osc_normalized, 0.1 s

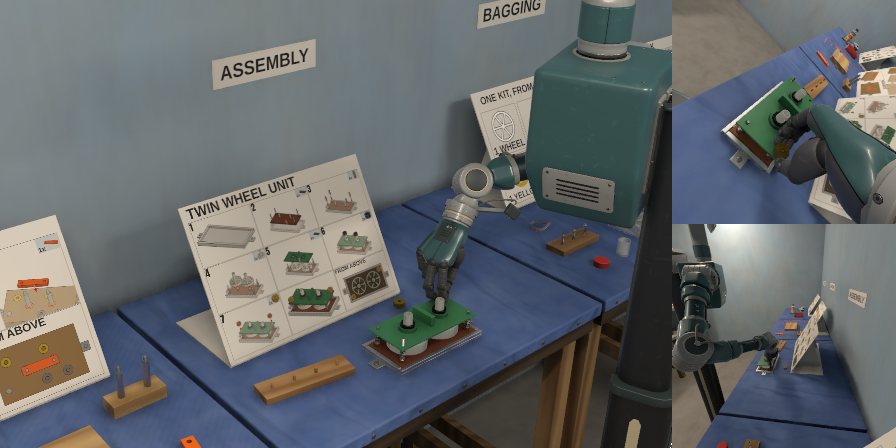R 321 -142 64, 0 1 -100, 14 99 1, 15, tips 10 31 123, 24 59 125, 5 62 125, -9 40 58, -21 40 53. Base. Camera -258 1300 980, 44 -78 -45, -87 -50 1

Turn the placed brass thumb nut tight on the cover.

[0.000, 0.000, 0.000, 0.000, 0.000, 0.000, 0.99, 0.000, 0.000, 0.000, 0.000, 0.000, 0.000, 0.000, 0.000, 0.000, 0.000, 0.000, 0.000, 0.000, 0.000, 0.000, 0.000, 0.000, 0.000]
